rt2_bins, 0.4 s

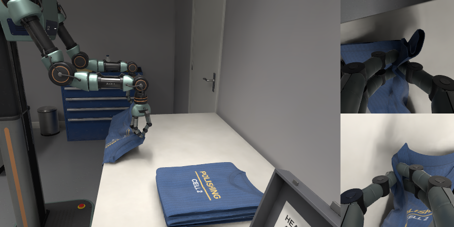R 520 -282 118, 1 0 -100, -95 -33 -1, 0, tips 0 -8 146, 12 6 148, -12 12 146. L 520 287 118, 0 0 -100, 95 -32 0, 0, tips 0 8 145, 12 -5 147, -12 -5 146. Base. Camera 419 -1346 559, 21 93 -31, 98 -21 2

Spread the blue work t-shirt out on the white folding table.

0 128 128 128 128 128 128 255 128 128 128 128 128 128 128 128 128 128 128 128 128 128 128 255 128 128 128 128 128 128 128 128 128 214 123 129
